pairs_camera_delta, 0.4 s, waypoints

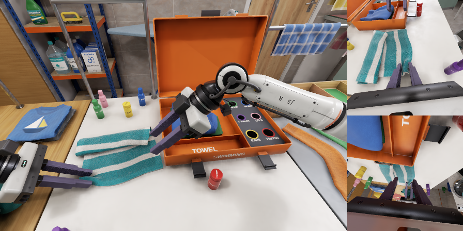R -51 73 453, -67 60 44, 12 67 -73, 52. L -255 184 464, 65 39 65, 31 64 -70, 25. Base. Head -5 42. Camera 1267, 0 -74 -67

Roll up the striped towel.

R: position x=+0 y=+0 z=+0 | L: position x=-2 y=-3 z=+4 grip=-12 | base forward=+0 left=+0 turn_left=+0.0
